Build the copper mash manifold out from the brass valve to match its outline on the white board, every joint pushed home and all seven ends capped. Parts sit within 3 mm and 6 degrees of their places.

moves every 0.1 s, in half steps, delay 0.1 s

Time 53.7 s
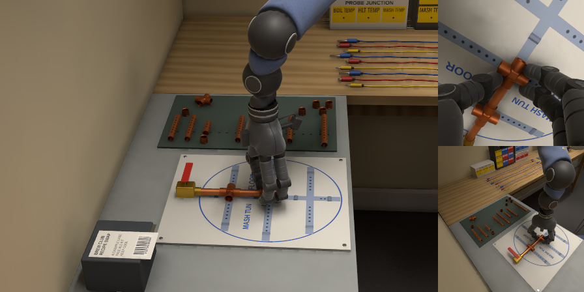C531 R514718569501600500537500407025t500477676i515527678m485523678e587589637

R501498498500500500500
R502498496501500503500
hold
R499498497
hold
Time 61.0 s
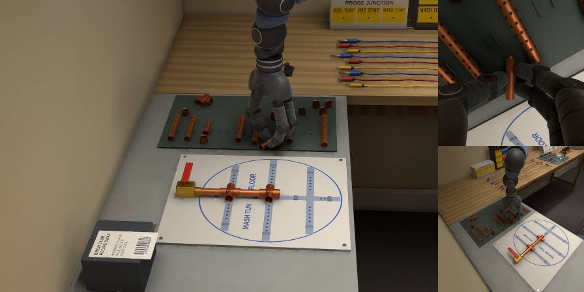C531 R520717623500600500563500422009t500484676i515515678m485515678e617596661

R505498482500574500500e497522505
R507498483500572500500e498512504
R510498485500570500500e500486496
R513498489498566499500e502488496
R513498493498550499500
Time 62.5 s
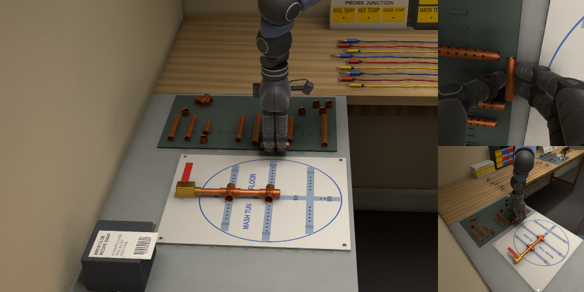C531 R523718619501599515491516402013t500482676i515517678m485518678e610589655

R501502494515496497500
R504504497508498498500
R501502498t500499500
hold
hold
Rt500505500i500496501m500497501
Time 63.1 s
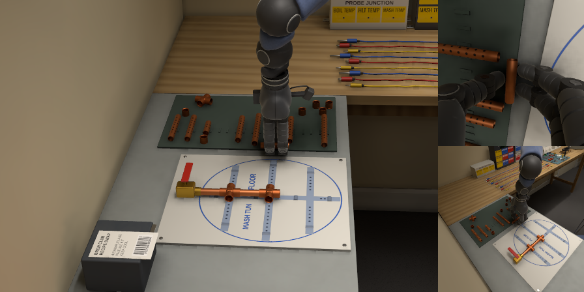C531 R524719619502598520493520402015t500480677i515518677m485518677e606587651

hold
Rt500505500m500496501
Rt500504498i500498499m500498499
Rt500510495i500493497m500494497
Rt500517492i500488495m500489495
Rt500518492i500487495m500487495
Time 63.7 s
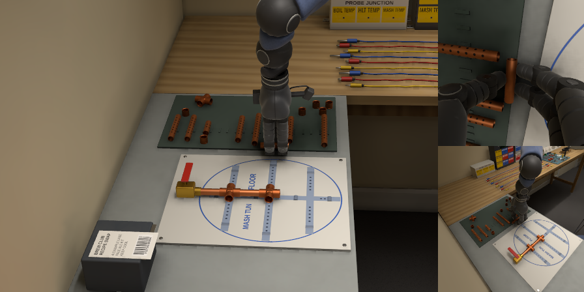C531 R524719619502598520493520402009t500483676i515515678m485515677e606587651

Ri500486495m500487495
hold
hold
R499492497
R500480496
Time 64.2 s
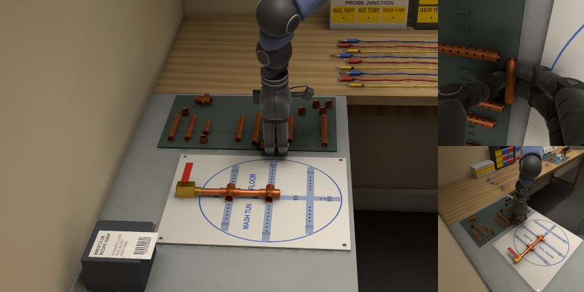C531 R524719619502598520493520402009t500484676i515515678m485515677e606587651

R502464492
R504452480499500502500
R511454447495502502500
R516466413491502500500e496486491
R521480388487502499500e486494488
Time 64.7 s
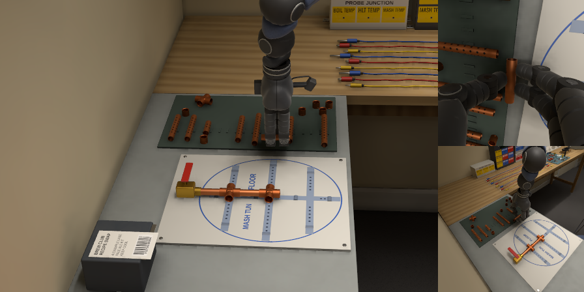C531 R526709609501599517492517402008t500484676i515515678m485515677e607582649

R522490377485502498500
R524498374485504498500
R523504376484504500500
R524510383484502500500e473524492
R521518395487502499500e471524491
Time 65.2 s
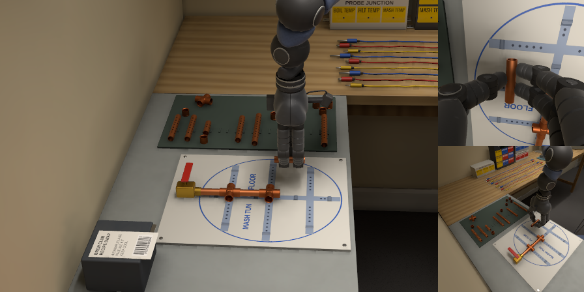C531 R531709581501600506489506401008t500484676i515515678m485515677e601584646

R514524425491502500500
R508532456
R504528484
R501520494
hold
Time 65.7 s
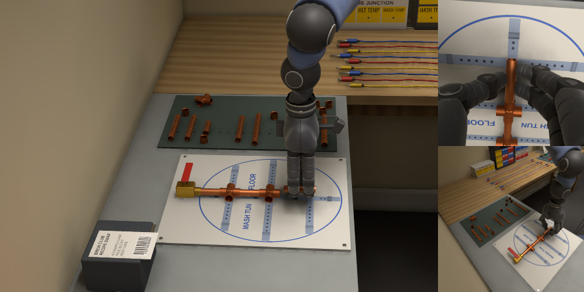C531 R534716567502600501488501401008t500484676i515515678m485515677e596589645

hold
R502498496
hold
hold
hold
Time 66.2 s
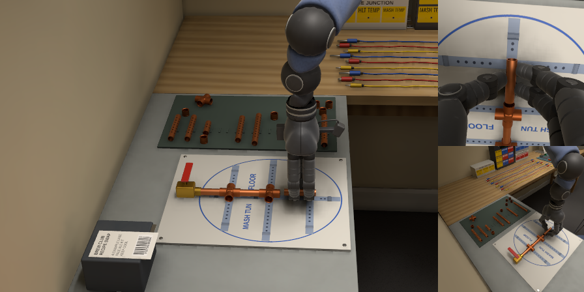C531 R534717567502600501488501401008t500484676i515515678m485515677e596590645

R498500499
R496502498497498501500
R494504499
R494502499500500500500
R494498499
R492498498i500486494
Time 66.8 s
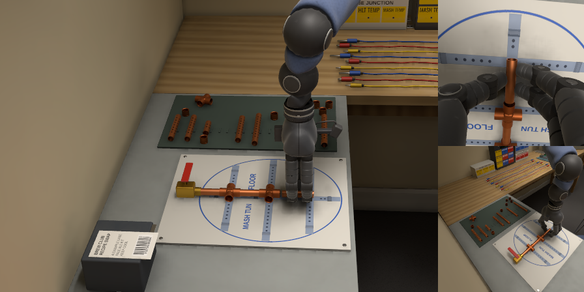C531 R532718567502600500489500401008t500484676i515515678m485515677e595591645

R494498499
R494498499
R494498499
R494498499
R495498497
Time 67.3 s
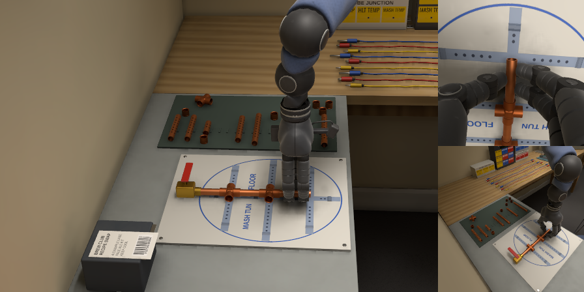C531 R531718568502600500489500401008t500484676i515515678m485515677e595591644

hold
R496498498
hold
R501498498
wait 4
Rt500516494m500487495
Rt500512495i500489495m500490496
R499496497t500504499i500496499m500497499
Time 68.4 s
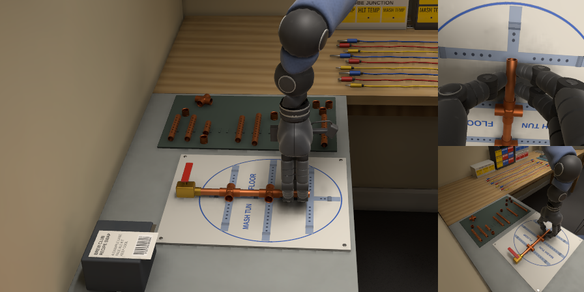C531 R531718568502600500489500401009t500484676i515515678m485515677e595591644

Rt500499500i500501500m500501500
R499494497t500498500i500502500m500502500
R501492498t500497500i500503500m500503500
R501486498t500496500i500504500m500504500
R500478500t500488500i500512500m500512500
R494464511t500487500i500514500m500514500
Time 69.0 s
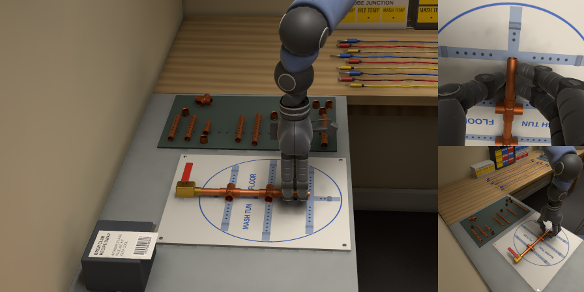C531 R531716568502600500489500401018t500479677i515519678m485519678e596590645

R485456531t500489500
R468462567500498500500
R452476599500496500500e534492521
R443490619500496500500e530498521
R440496625502496501500e522506519
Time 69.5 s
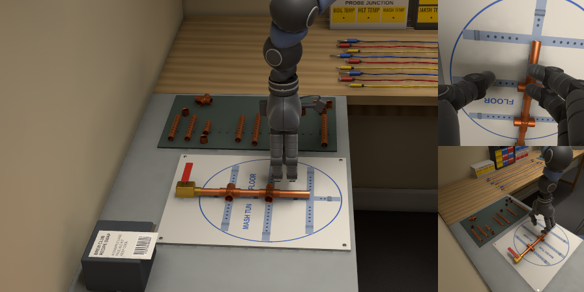C531 R523708584502600499491499400043t500466677i515532678m485532678e603586649

R439498626502494501500e515510515
R439500626502494501500e507510508
R439500626503494504500e500510504
R440500625503494504500e491512500
R440500625504494502500e482514495
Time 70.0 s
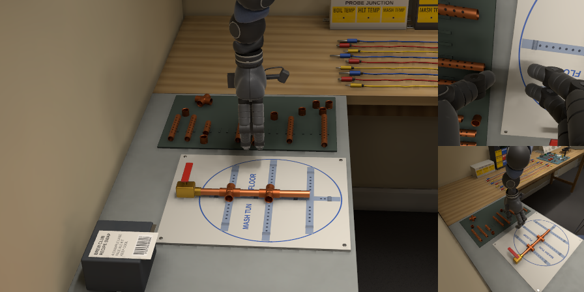C531 R507708617501600499496499400043t500466677i515532678m485532678e605588651

R440500625504496502500e472518489
R438498625504496502500e466520483
R439498626504494502500e456524476
R440498625504494502500e446530470
R440500622504494502500e436538463
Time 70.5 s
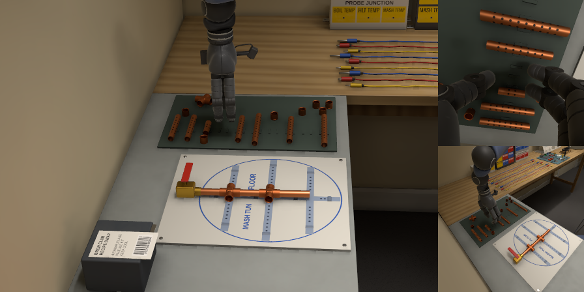C531 R489709654501600499502499400043t500466677i515532678m485532678e595592646

R443500615504496502500e428544456
R449500604504496502500e425552450
R462498577
R474498547
R488498521
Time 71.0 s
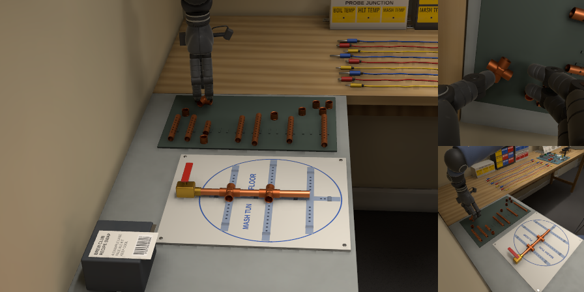C531 R478709678500600499504499400044t500466677i515532678m485532678e580602635

hold
hold
hold
R500510496t500503500i500497500m500497500
R500522496t500505499i500496499
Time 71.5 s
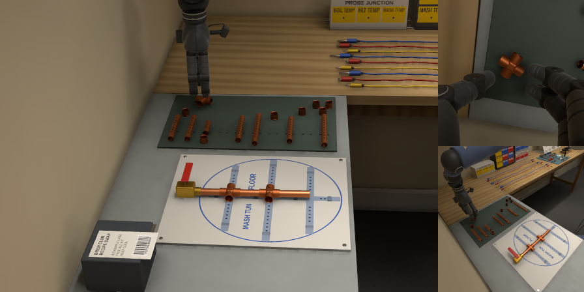C531 R477709679500600500504500400043t500466677i515532678m485532678e579603635

R502534496502502501500t500503500i500497500
R502536496t500505498i500496499m500497499
R502528496t500499500i500500501m500499500
R500516496i500501500
Rt500498501
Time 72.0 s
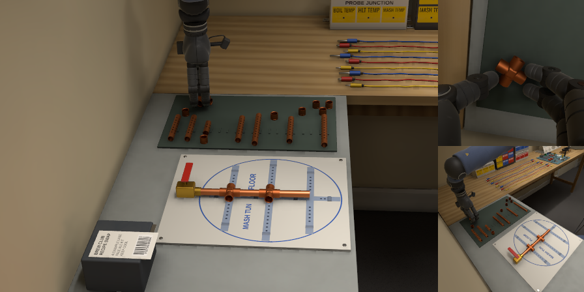C531 R477718679500600500504501400035t500471676i515528678m485529677e579607636

hold
R502500496
Ri500501501m500501501
Rt500504501i500497501m500497501
Rt500504500m500496500
Rt500505500i500495500m500495500
Rt500506500i500494500m500495500
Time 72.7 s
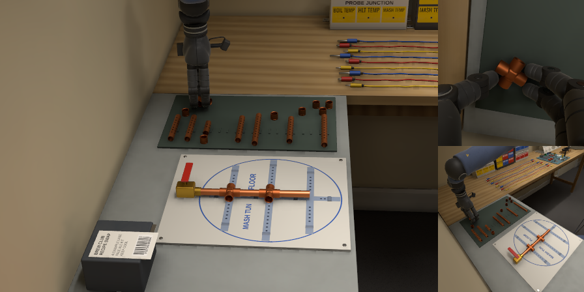C531 R477718679499600500504500400032t500472677i515527678m485526678e579607636

Rt500501500m500495500
Ri500499500m500499500
R502502496500500500500t500510497i500493498m500494498
Rt500519493i500487496m500488496
Rt500526489i500481493m500483493
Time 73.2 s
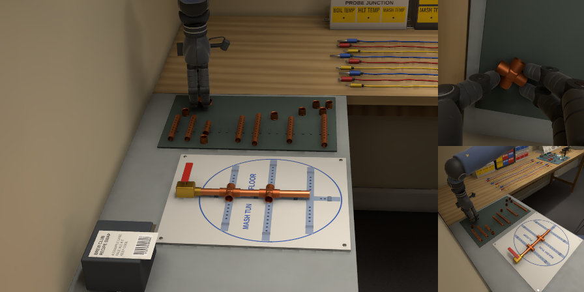C531 R477718679500600500503500400026t500475676i515526678m485523678e579608636

Rt500523490
Ri500480493m500482493
hold
Rm500483494
R503498499
R503490499
R502478496
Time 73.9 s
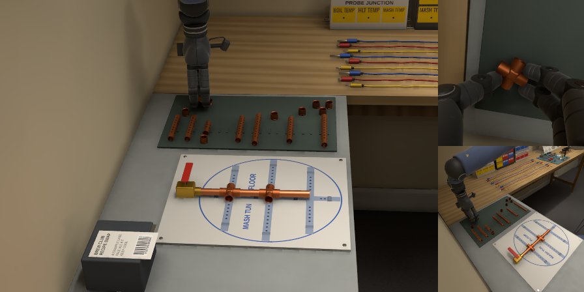C531 R477718679500600500503500400025t500476676i515525678m485522678e579607636

R508460486
R516450470
R535456441500496500500
R551472412500494500500
R563484393500492500500
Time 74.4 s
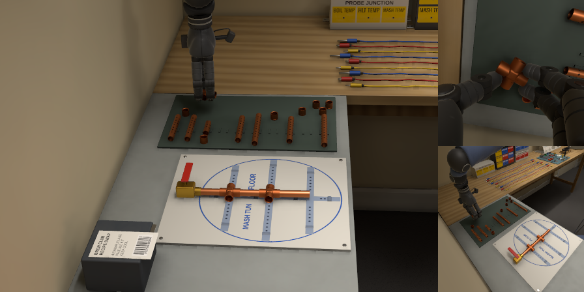C531 R483709668499600501506501400025t500476676i515525678m485522678e590596643

R566492384498490499500
R568498380498488499500
R567498379496488498500e543486526
R569498378496488498500e536482518
R569498378497488496500
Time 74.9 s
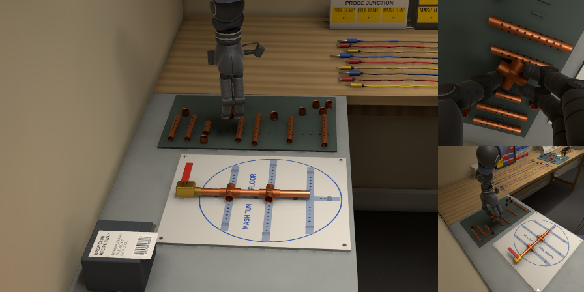C531 R501708638499600501516501401025t500476676i515525678m485522678e606588652

R568500380498490499500
R567500379498490499500
R568500380496488498500e511494504
R568500377497488496500e502490496
R568498377499488497500e496494495
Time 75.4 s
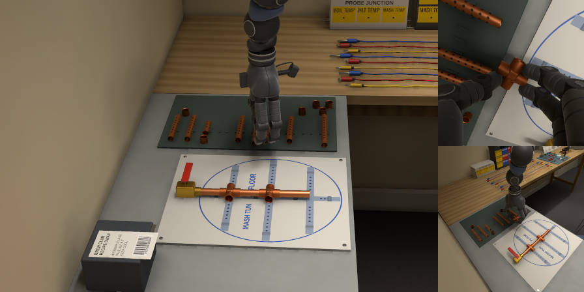C531 R519708608499600501525502403025t500476676i515525678m485522677e611585653

R567500379498488499500e492498493
R567502379496488498500e487498491
R567502379497490496500e478498486
R567506382499490497500e469500481
R564514389499490497500e463506480
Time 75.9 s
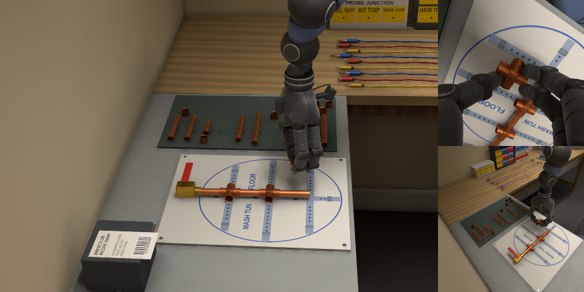C531 R536709578499600501535502406025t500476676i515525678m485522677e607582649

R547524414e465516485
R531532444e469524490
R514532474e482526499
R503524490498500499500e491522504
R500512496
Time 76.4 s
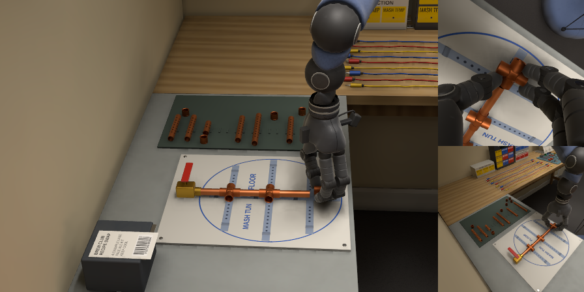C531 R544716565500600501537501407025t500476676i515525678m485522677e600586646

hold
hold
R499498497
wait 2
R501498498
R500498500
hold
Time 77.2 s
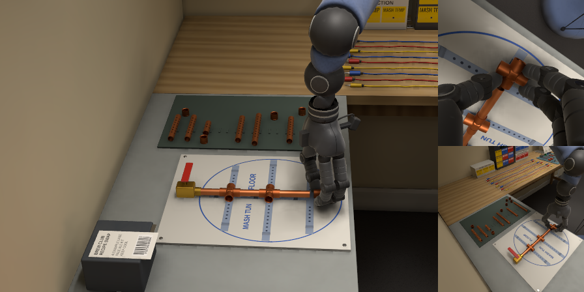C531 R543717565500600500537501407025t500476676i515525678m485522677e600587647

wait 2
R499498497
R496502498500502500500
R493502501500504500500
R491502500
R492500498
